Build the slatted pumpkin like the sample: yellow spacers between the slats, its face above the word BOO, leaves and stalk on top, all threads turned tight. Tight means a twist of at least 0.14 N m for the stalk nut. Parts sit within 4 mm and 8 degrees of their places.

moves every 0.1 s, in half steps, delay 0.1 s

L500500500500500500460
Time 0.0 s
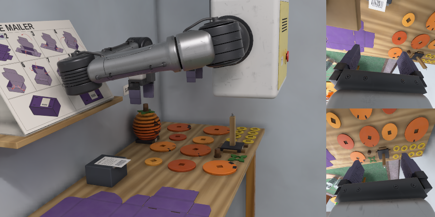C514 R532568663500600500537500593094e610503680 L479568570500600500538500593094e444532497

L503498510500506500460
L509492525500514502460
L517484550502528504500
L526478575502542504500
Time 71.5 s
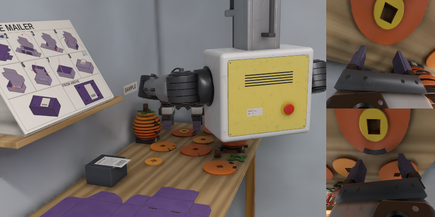C514 R537638705500600500518500598080e603585657 L501638712500600500482500402069e484570635

R500536500 L502536498
R492522501 L508522499
R486508502 L512508498
R488500502 L510500499
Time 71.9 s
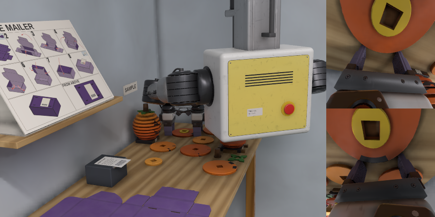C514 R537645705501600500518500598080e601588655 L501645711500600500482500402069e488575635

hold
hold
R494480499 L512480498
R498458496 L516458496
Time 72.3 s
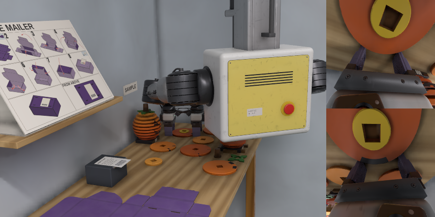C514 R537645705501600500517500598081e599587655 L501645712499600500483500401069e488574635

R515434490e551478522 L535436487
R538424479e582480528 L555426477e465442496
R560424468 L578426468
R571432460 L590434460
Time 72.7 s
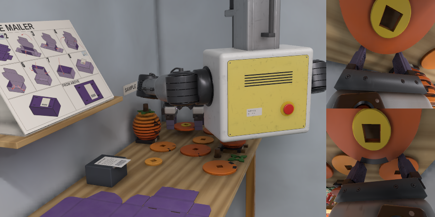C514 R541634703501600500517500598081e609584659 L506634709499600501483500401069e482566634

R575438458 L593438456
R573438458 L593438456
R573438460 L591438458e509458507
R575436460 L593438458
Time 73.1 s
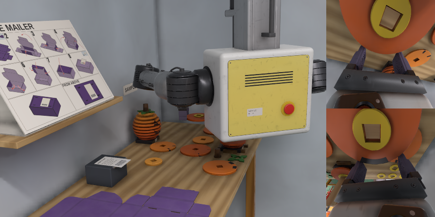C514 R557621695501600500518500598081e631583662 L522621701499600501483500401069e479557634

R575436460e591462498 L593438458
R575438458e590454496 L593438456
R572440452500500502500e588446493 L590440450e525456507
R565446441e583450485 L583446439
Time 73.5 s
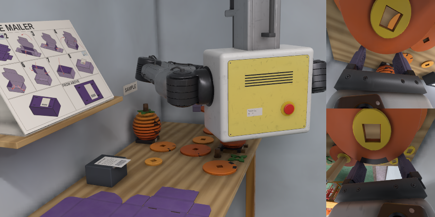C514 R574609687501600500518500598081e649576661 L539609693499600501483500401069e483549635

R546462421e566466483 L564462419
R526480404 L544480402
R510494392 L526494390
R502500389e517506492 L520500387
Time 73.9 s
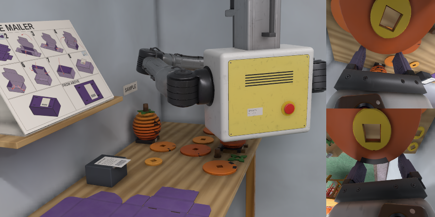C514 R585601672501600501518499598081e664569658 L550601679499600501483501401069e483542634

R500500393e512484498 L518502389
R501500399e504478501 L519500395
R500500419 L517500415
R496500442 L514500440
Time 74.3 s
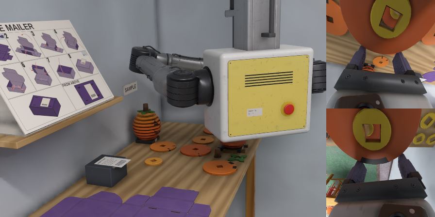C514 R587601651501600501518499598081e667568657 L552601657499600501483501401069e476540631

R494498471 L510500468
L510498487
L510498497
hold
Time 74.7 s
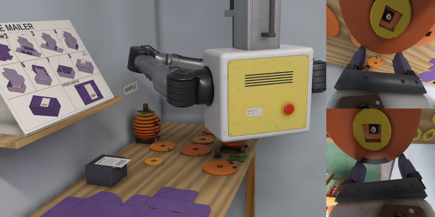C514 R588602643502600500518500598081e667568657 L553602649499600501482500402069e475539631

hold
R492514499501500504500 L510514497500502498500
R492530499 L510528497
R494534499 L510534497
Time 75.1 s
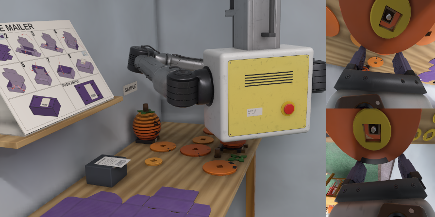C514 R588602643501600500518500598081e667568656 L553602649499600500482500402069e475540631

R494530499 L510530497
R492526501500500502500 L510526497e502514504
R492524501 L508524497e504510503
R492526501 L508528497e504512503
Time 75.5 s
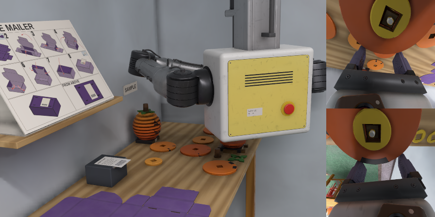C514 R588609643501600500518500598081e668572655 L553609649499600500482500402069e476543632

R492534501 L510536497
R494550501 L510550497
R492564501 L510564497
R492572501 L510572497
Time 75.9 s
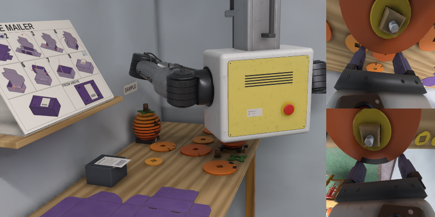C514 R588617643502600500518500598081e668577654 L553617649499600500482500402069e477547633

R492570501 L510570497
R492556501 L510556497
R494540501501500504507 L508540497499500496507
R496520501 L504520499
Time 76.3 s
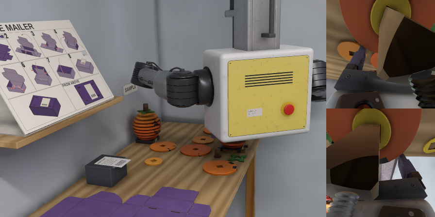C514 R588631643502600500518500598081e668584652 L553631649498600500482500402069e478556634

R500506500 L500508500
hold
hold
hold
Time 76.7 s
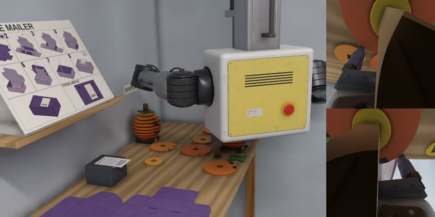C514 R588633643500600500518500598080e669586651 L553633649500600500482500402076e478558633

hold
hold
hold
R508484503500496500500 L494486501
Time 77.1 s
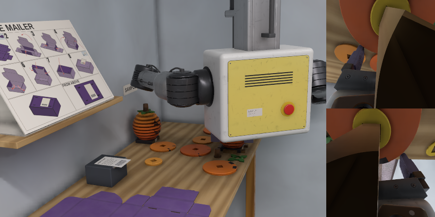C514 R588633643500600500518500598088e669586651 L553633649500600500482500402076e478559633

R515472510500490500476 L490472497500496500497e492474497
R521476534502470500500 L494458483500482500500
R520490558500450500500 L501450462500466500500
R522504580500430500500e518464500 L509440442500448500500
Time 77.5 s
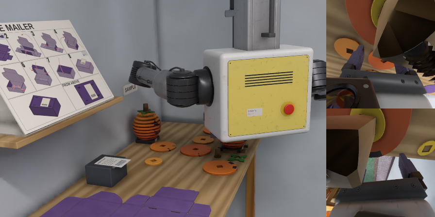C514 R591629647500600500504500600079e672582650 L552627647500600500490500400074e476554633

R522510592500418500500 L513434430498436500500
R523516600500410500500 L516432425498432500500
R523518600500410500500 L516434423498432500500
R522518592502418500500 L515438427500436500500
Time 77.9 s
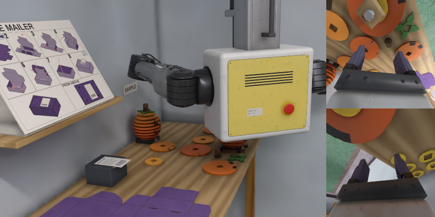C514 R596632666500600499448501585064e675576651 L555613632500600500534500406073e475547632

R518518576502430500500 L512446440500444500500
R513522553502450500500 L510460454498458500500e512464500
R506526529500472500500 L506472471498472500500e512476500
R501520510500488500500 L504486483498486500500e506490501
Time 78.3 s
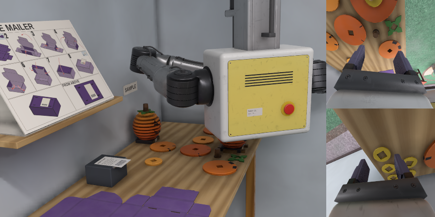C514 R599636680500600500417500555064e674575651 L557603621500600501565500424073e478540632

L501496494e502498500
hold
L500500502500500500500
hold
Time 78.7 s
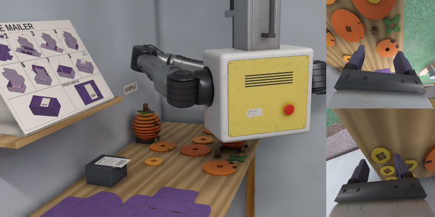C514 R599638681500600500415500553064e674576652 L557602620500600500568500427073e478538632

hold
hold
R500514500
R500530500
R500538500
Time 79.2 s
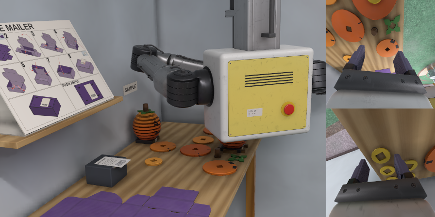C514 R599639681500600500415500553064e674576652 L557602620500600500568500427073e478538632

R498532498
R498520498
R500508500
hold
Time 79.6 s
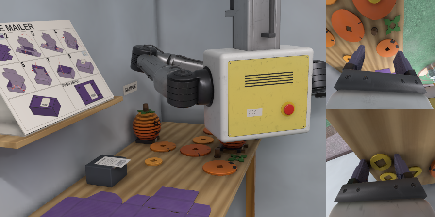C514 R599645681500600500415500553064e672579651 L557602620500600500568500427073e478538632

R500500500500500500483
R500500500
hold
hold
hold
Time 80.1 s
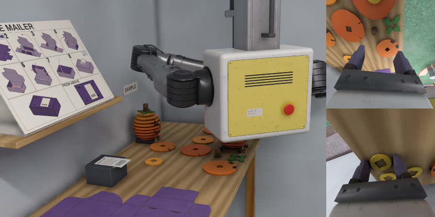C514 R599645681500600500415500553055e672579651 L557602620500600500568500427073e478538632

hold
hold
R500500500500500500496
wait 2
R498484498
R494468497
R478464489e493480509
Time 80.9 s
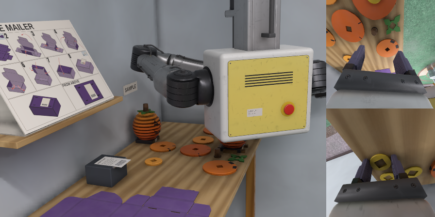C514 R599644681500600500415500553051e673579651 L557602620500600500568500427073e478538632

R463472481
R454484476
R463494479
R478498487
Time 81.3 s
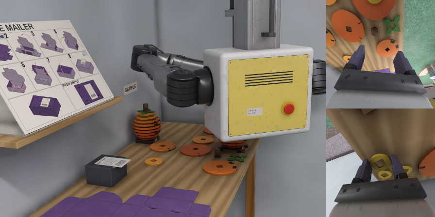C514 R593638678500600500415500553051e669577654 L557602620500600500568500427073e478538632

R494500497
hold
hold
hold
